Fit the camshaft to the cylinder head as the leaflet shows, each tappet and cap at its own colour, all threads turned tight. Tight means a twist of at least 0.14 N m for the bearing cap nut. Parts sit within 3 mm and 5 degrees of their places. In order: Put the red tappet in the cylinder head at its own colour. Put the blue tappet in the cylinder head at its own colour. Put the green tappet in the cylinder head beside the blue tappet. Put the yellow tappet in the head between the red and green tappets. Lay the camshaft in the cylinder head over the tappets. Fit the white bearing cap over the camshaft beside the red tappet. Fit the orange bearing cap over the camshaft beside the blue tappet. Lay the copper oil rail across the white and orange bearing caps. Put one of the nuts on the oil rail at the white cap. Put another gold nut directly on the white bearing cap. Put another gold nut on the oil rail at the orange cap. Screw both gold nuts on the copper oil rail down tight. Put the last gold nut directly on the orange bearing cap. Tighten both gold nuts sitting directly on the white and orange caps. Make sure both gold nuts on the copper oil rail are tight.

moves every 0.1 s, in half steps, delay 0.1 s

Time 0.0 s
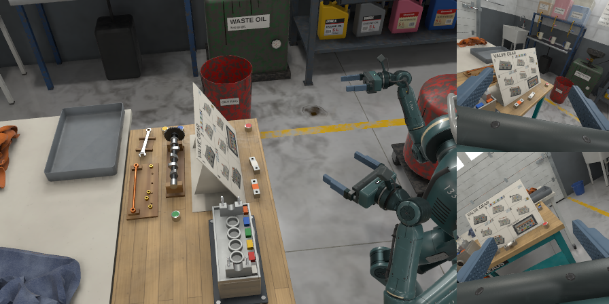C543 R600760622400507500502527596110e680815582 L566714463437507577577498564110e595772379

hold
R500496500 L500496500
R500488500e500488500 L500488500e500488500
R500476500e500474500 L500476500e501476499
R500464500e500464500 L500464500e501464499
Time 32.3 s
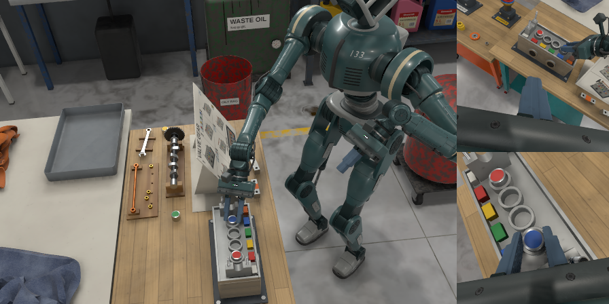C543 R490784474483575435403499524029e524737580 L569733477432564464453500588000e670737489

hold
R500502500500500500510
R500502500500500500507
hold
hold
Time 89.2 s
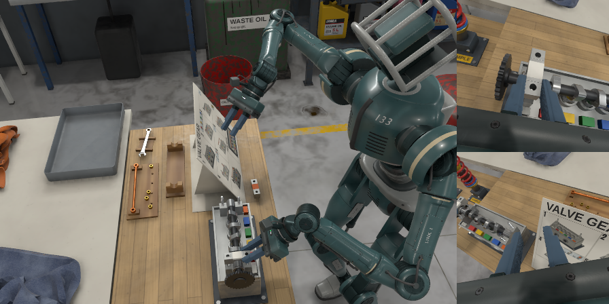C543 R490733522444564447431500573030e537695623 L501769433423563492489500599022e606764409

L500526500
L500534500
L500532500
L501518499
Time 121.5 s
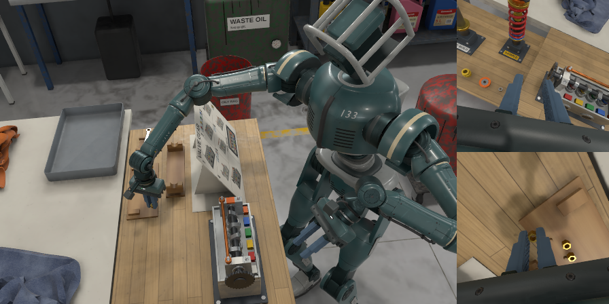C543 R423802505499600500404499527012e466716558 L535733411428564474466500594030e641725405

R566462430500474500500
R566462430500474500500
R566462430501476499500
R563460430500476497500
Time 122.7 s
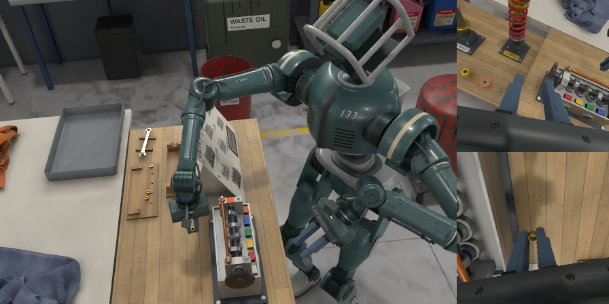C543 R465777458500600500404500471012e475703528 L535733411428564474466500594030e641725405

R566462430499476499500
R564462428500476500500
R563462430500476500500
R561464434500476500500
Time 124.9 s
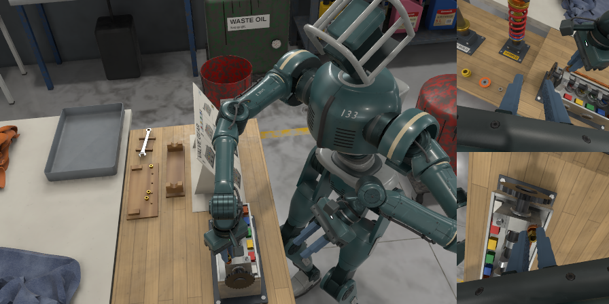C543 R489769431500600500419500442012e495705504 L535733411428564474466500594030e641725405

hold
R500496503
hold
R500500503
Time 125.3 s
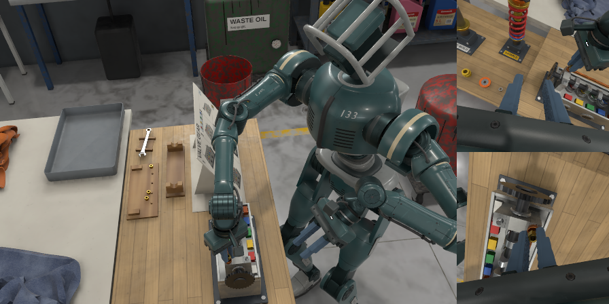C543 R489769431500600500419500442012e495705505 L535733411428564474466500594030e641725405

R499506501
R499510501
hold
hold
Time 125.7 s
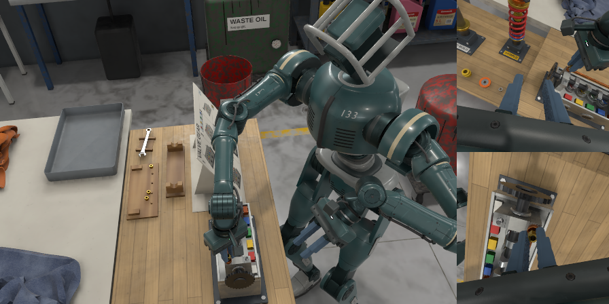C543 R489769431500600500419500442012e495705505 L535733411428564474466500594030e641725405

R499508501501510501500
R499506501501522501500
R500506500500528500500
R500504500501530499500
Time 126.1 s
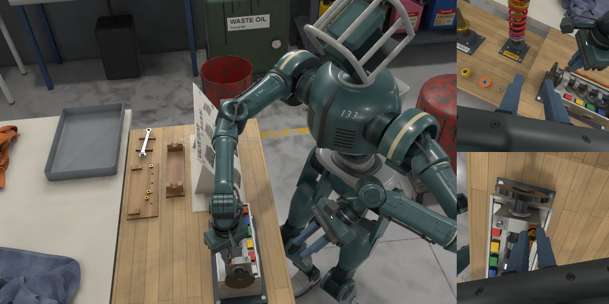C543 R489769431500600500412500453012e495705505 L535733411428564474466500594030e641725405

R500502500501530499500
R500502500501534501500
R500502500500562503500
R497500500500592500500
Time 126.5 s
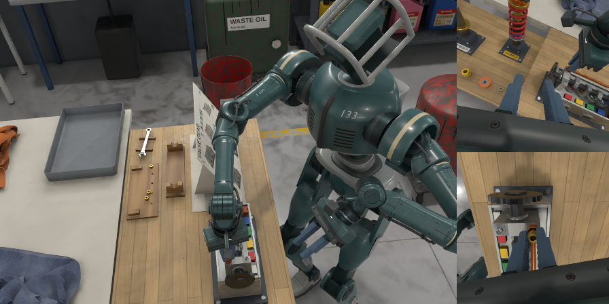C543 R489769431500600500401500483012e496705504 L535733411428564474466500594030e641725405

R497500500500598500500
R497500500501584501500
R499500499501550501500
R499500499501518501510
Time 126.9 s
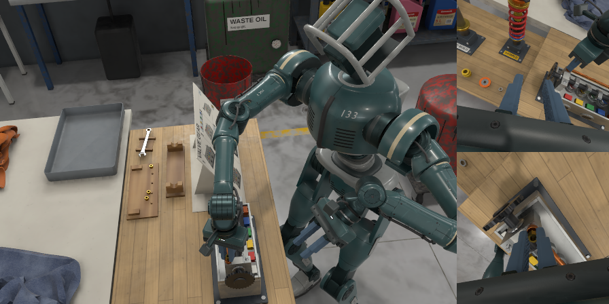C543 R489769431500600501408500538012e496705504 L535733411428564474466500594030e641725405

R499500499499504501509
R500500500500500500500
hold
hold
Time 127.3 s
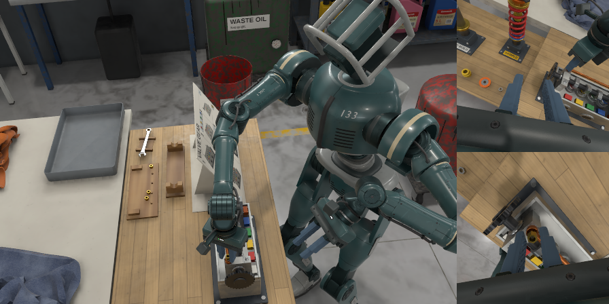C543 R489769430500600501409500541021e496704504 L535733411428564474466500594030e641725405

hold
R500478500
R497456506500500500519
R480458525499506501500e472462529
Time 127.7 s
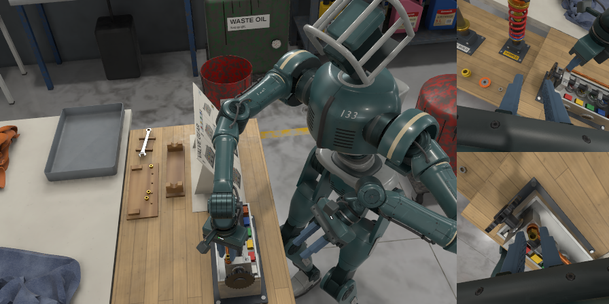C543 R489765430500600501409500541021e496704504 L535733411428564474466500594030e641725405

R459476550500512500500e452464548
R443500568500514500500
R436520578500514500500
R434532582500514500500
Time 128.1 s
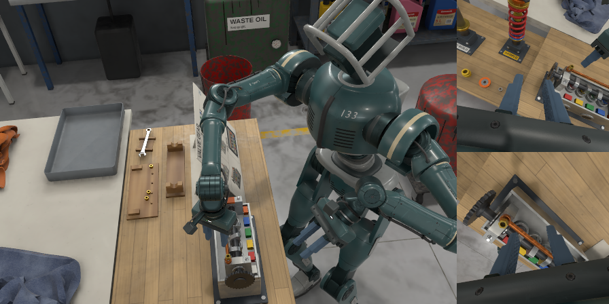C543 R480762442500600500413500549040e487697513 L535733411428564474466500594030e642725405

R434532582500512500500
R436532580501512499500
R436532580501514499500
R437532579500514500500
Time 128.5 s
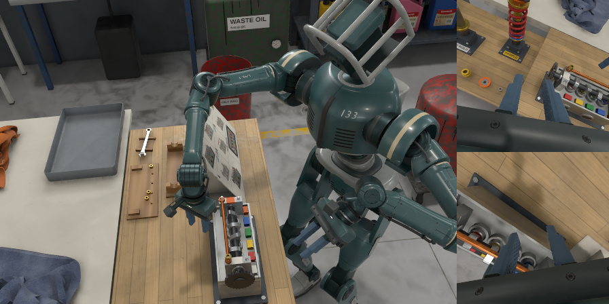C543 R464770462500600500419500558040e473698534 L535733411428564474466500594030e642725405

R436532580500512500500
R434532582500512500500
R434530579500512500500
R434532579501512501500e486510558
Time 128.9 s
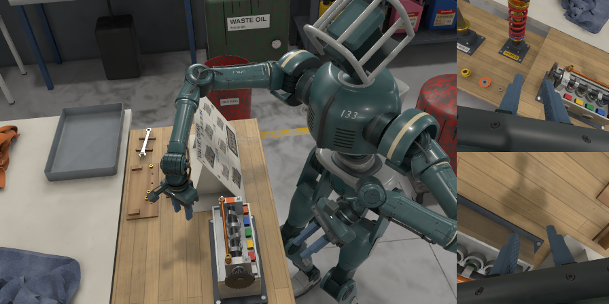C543 R452776478500600500424500565040e469700546 L535733411428564474466500594030e642725405

R437532579500514500500e489510555
R437534579500514500500e490514551
R434536579500512500500
R436538578500512500500
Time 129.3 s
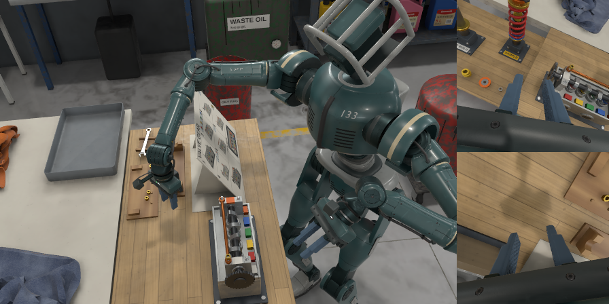C543 R439783495500600500430500572040e466703558 L535733411428564474466500594030e641725405

R437540579500514500500
R437540576500514500500
R437542576500512500500
R439542575501512501500
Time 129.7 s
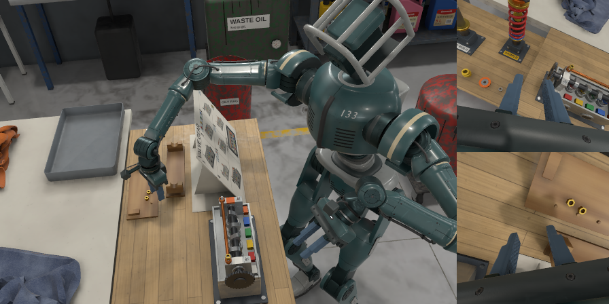C543 R423793515501600500439500579040e466710569 L535733411428564474466500594030e642725405

R441540572501512501500
R450534561500510500500
R462528547499508501500
R480514525
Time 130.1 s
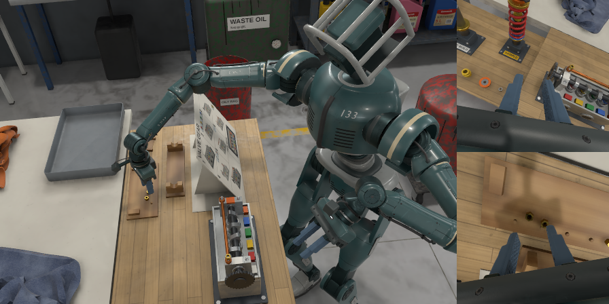C543 R414800527501600500444500583040e466715571 L535733411428564474466500594030e642725405

hold
hold
hold
hold
R503520506501506499482
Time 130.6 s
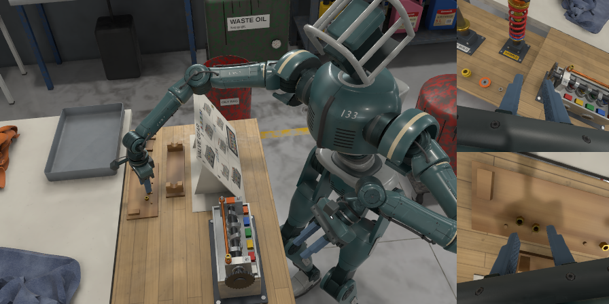C543 R412801529500600500445500584040e466716571 L535733411428564474466500594030e642725405

R505540511501508499500
R504548510500506500500
R500540503
R501522499
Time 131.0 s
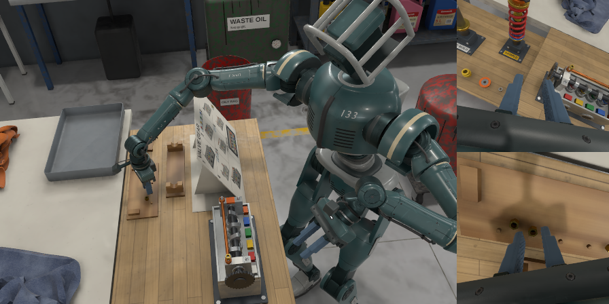C543 R413809531500600500449500586022e466721570 L535733411428564474466500594030e641725405

R501508499
R500500500
hold
hold
hold
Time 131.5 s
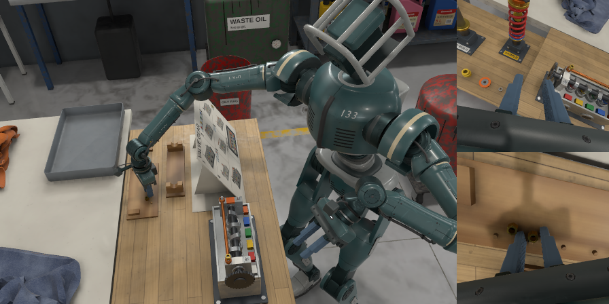C543 R413811531500600500449500586022e466721570 L535733411428564474466500594030e641725405

R500500500500500500478
hold
hold
hold
hold
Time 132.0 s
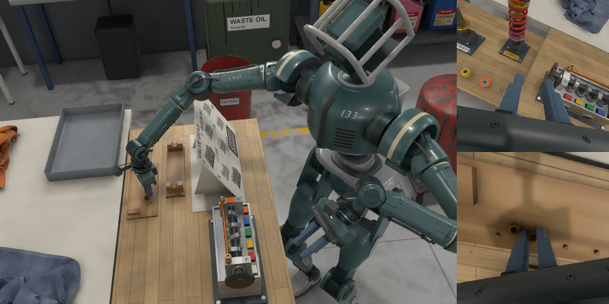C543 R413811531500600500449500586012e466721570 L535733411428564474466500594030e642725405

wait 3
R500484500
R501466499
R516442482500506500500e497456514
R533428466500510500500
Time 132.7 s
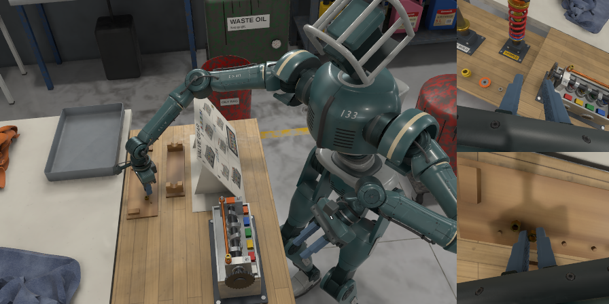C543 R413807531500600500449500586012e466719571 L535733411428564474466500594030e641725405

R542418457500512500500
R544414456501514499500
R544414456501514499500
R544416453500514500500
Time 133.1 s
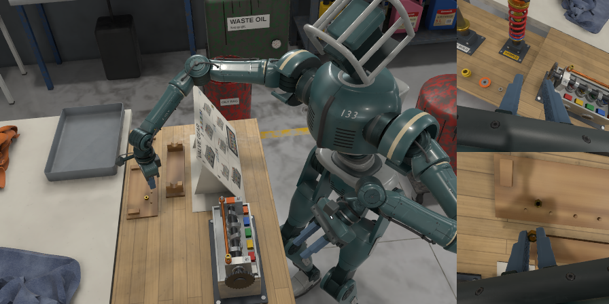C543 R421791522500600500457500590012e466708574 L535733411428564474466500594030e642725405

R544418453500514500500
R545420452501514499500
R551426446501514499500e505458476
R557438438500514500500e506460472
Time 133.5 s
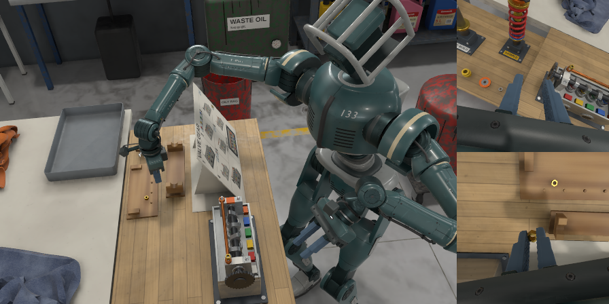C543 R432771510500600500468499595012e467697572 L535733411428564474466500594030e641725405

R563458432500514500500e505472465
R568472427499514499500e504478455
R571486427499514499500
R571494424500514500500
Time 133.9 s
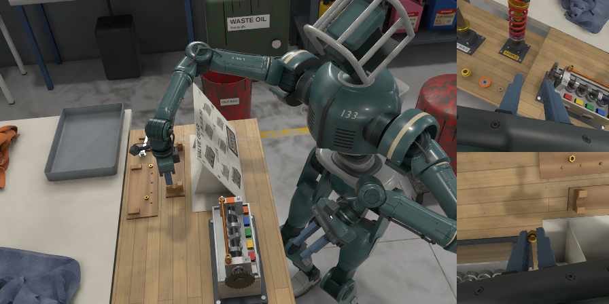C543 R443763497500600500477500597012e468692566 L535733411428564474466500594030e641725405

R573500423500514500500
R573502423500512500500
R571502424500512500500
R573500423499514499500
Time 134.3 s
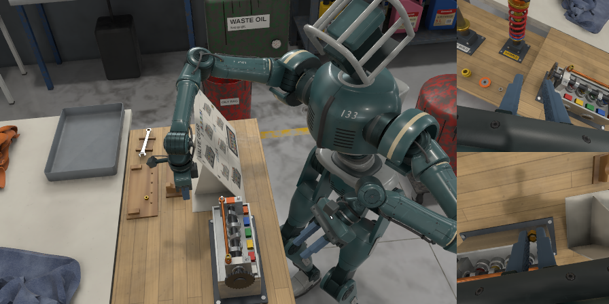C543 R459762480500600501487499599012e470690552 L535733411428564474466500594030e641725405

R573500423499514499500e526494426
R573500426500514500500e532494423
R571502424500514500500e536498425
R571504424500514500500
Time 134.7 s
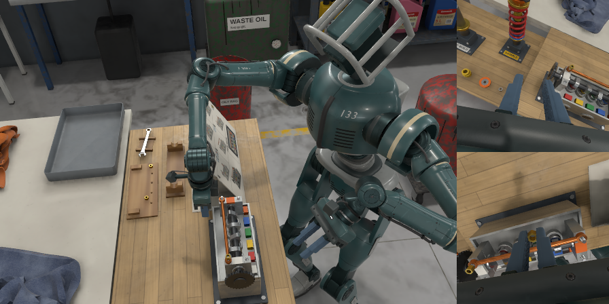C543 R474762463500600501497499600012e475689535 L535733411428564474466500594030e641725405

R571506424499512501500
R574508424499512501500
R571510424499512499500
R568512427499512499500
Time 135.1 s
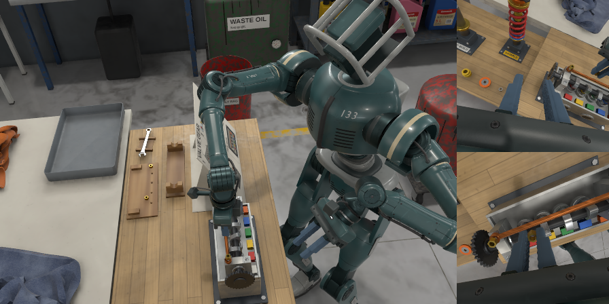C543 R492763444500600501508499600012e488692514 L535733411428564474466500594030e641725405

R557512441499510501500
R545510455499508501500
R523506475
R506502492500502500500
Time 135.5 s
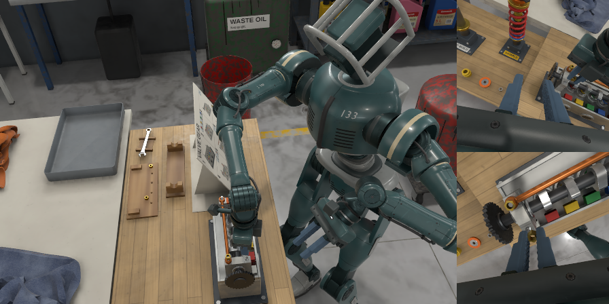C543 R502765433500600500515500599012e496696506 L535733411428564474466500594030e641725405

hold
hold
hold
R499514499
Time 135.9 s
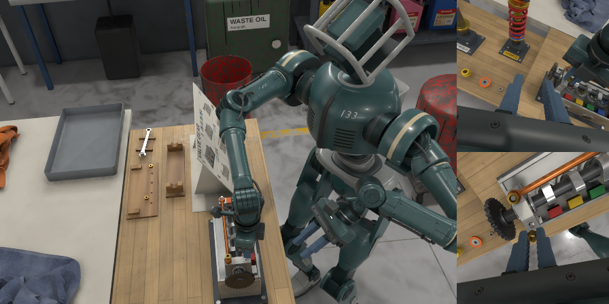C543 R503766432500600500516500599012e497696505 L535733411428564474466500594030e641725405

R497528500
R497532500
R497526500
R500516500
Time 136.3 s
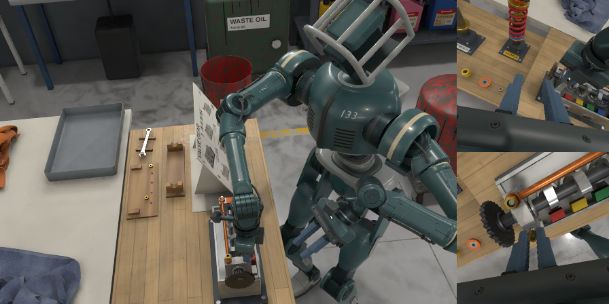C543 R502771432500600500516500599012e497699504 L535733411428564474466500594030e641725405

hold
hold
R503504500500518500500
R501504501500536500500
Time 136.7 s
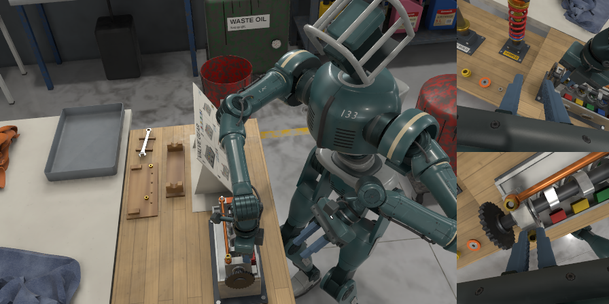C543 R502772432500600500517500598012e497700504 L535733411428564474466500594030e641725405

R501502501500542500500
R501502501500548500500
R501502501500572500500
R501502501500594500500
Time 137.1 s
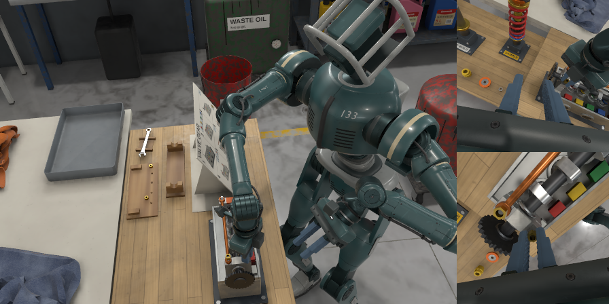C543 R502772432500600500550500587012e497699504 L535733411428564474466500594030e641725405

R501500501500598500500
R501500501500586500500
R501500501500550500500
R501500501503520500510
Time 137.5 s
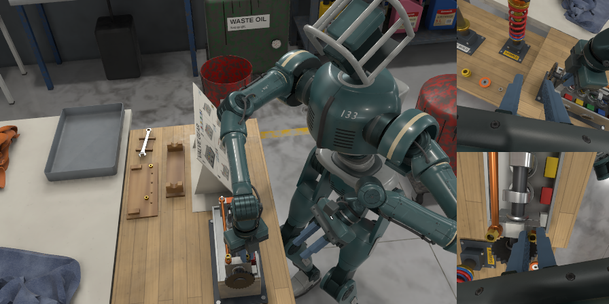C543 R502772432500600500593500537012e498697504 L535733411428564474466500594030e641725405

R503500503503504500509
R503500503500500500500
hold
hold
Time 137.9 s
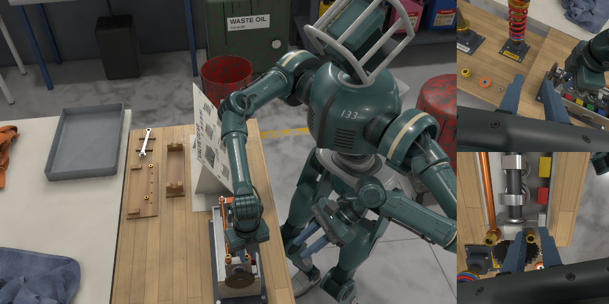C543 R503772432500600500594500535021e498697504 L535733411428564474466500594030e641725405

R499500499
hold
hold
R500478500
R494456506500498500519
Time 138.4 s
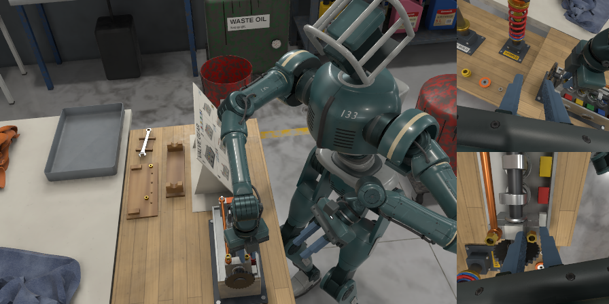C543 R502770432500600500594500535021e498696504 L535733411428564474466500594030e641725405

R468460530500490500500
R439480558500480500500
R423488573500474500500
R420488576500472500500e443474571
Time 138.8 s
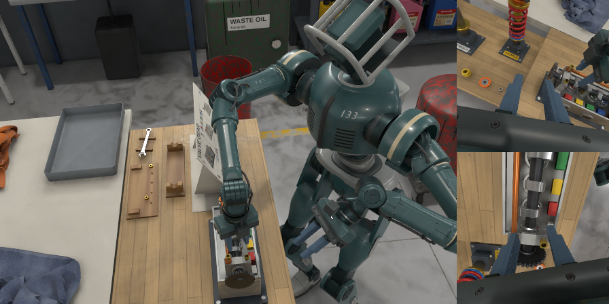C543 R491764443500600500588500547040e488690515 L535733411428564474466500594030e641725405

R423488573501472499500
R422492574501474499500
R422496574500474500500
R420496576500472500500
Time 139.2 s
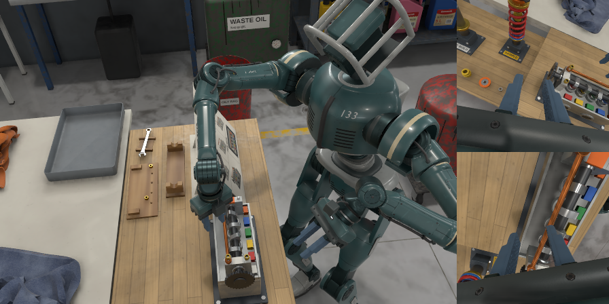C543 R477762457500600500579500562040e481687526 L535733411428564474466500594030e641725405

R422496574500472500500
R423498573501474501500
R423500573501474501500
R423500573501472499500
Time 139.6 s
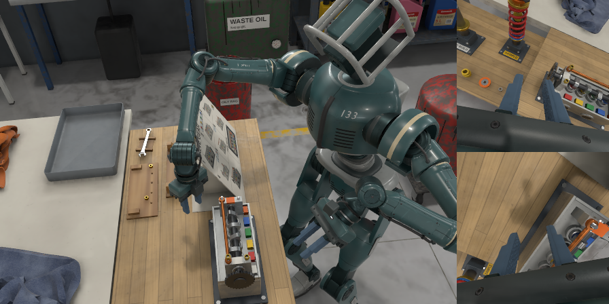C543 R458762475500600500562500578040e472688546 L535733411428564474466500594030e641725405

R422500574501472499500
R420502576500472500500
R422504574500472500500
R423510573500472500500e492514546
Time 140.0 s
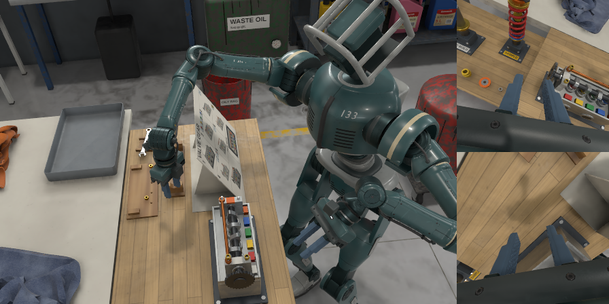C543 R444762490500600500547500588040e469690557 L535733411428564474466500594030e641725405

R426524570500472500500e493518539
R429542567500470500500e494526531
R438560559501470501500
R445572549499470501500
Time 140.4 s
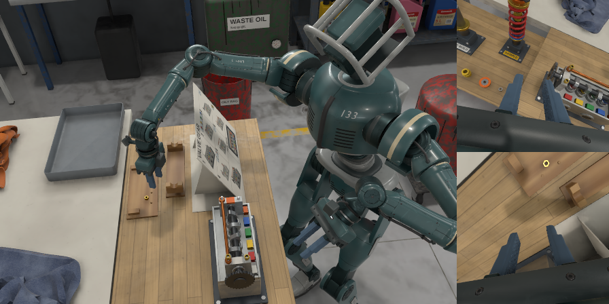C543 R428769505501600500527500596040e467695565 L535733411428564474466500594030e641725405

R451584544499472501500
R456588541500472500500
R459588539500472500500
R461586537500474500500
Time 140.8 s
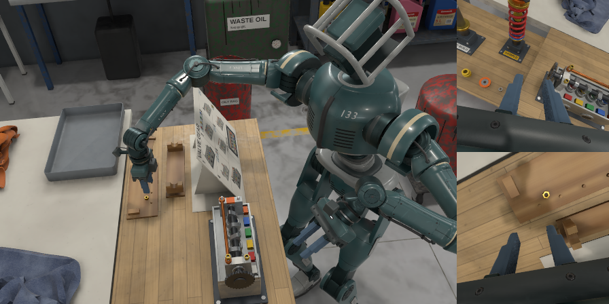C543 R418787515501600500506500600040e466705567 L535733411428564474466500594030e641726405

R467574532499478501500
R475554523499484501500
R487528512
R496508501501498501500
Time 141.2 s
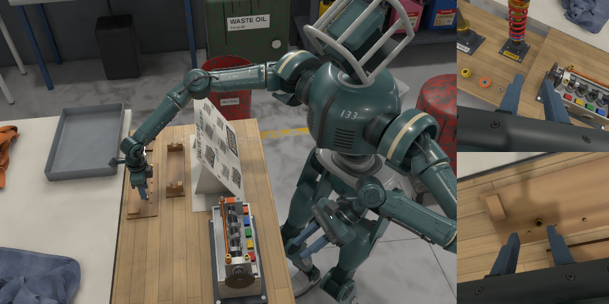C543 R412801522501600500491500600040e466716564 L535733411428564474466500594030e641726405

R499500499
hold
hold
hold
R503518509500496500482 L476496509505502490500
